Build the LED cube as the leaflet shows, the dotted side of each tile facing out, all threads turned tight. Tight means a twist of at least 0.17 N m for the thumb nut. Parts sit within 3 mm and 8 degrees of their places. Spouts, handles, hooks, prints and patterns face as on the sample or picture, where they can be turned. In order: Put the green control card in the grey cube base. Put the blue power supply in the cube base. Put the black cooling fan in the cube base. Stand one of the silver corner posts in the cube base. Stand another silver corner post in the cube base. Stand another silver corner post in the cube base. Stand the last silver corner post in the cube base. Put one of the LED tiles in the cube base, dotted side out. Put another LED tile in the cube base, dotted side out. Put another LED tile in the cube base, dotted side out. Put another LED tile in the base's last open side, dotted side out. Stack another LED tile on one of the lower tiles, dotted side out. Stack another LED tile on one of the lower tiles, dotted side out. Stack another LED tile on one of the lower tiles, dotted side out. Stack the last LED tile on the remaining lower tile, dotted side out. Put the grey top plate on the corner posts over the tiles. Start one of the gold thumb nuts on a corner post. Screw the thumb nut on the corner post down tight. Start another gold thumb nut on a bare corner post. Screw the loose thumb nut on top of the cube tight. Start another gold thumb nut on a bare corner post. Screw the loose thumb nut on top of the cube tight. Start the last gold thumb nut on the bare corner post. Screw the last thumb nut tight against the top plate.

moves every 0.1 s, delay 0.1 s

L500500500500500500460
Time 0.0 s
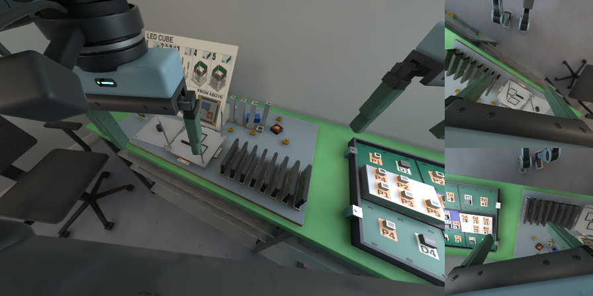C551 R569541294501600500401501510110e616481234 L475547290500600499401500511110e400505292 E506551

L497502505500498500460
L493506512501496500460
L486511522502493500460
L480516531503489500460
L475520539504487500466
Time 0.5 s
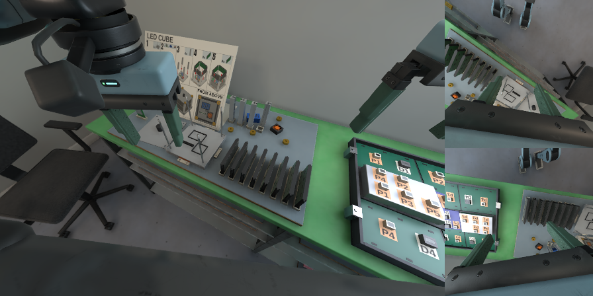C551 R569541294501600500401501510110e616481234 L470551299500600501400500500052e395510291 E506551

L472522543505486500500
L471523545505485501500e481515493
L471523545505484501500
L471522545505484501500
L471523545505485501500
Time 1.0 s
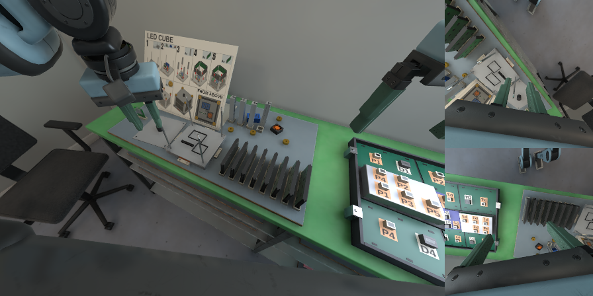C551 R569541294501600500401501510110e616481234 L455563322497600509404500473032e386518288 E506551

L471523546505485502500
L471523545505484502500
L471523545505484502500e500507502
L471522545505485502500
L471522546504485503500
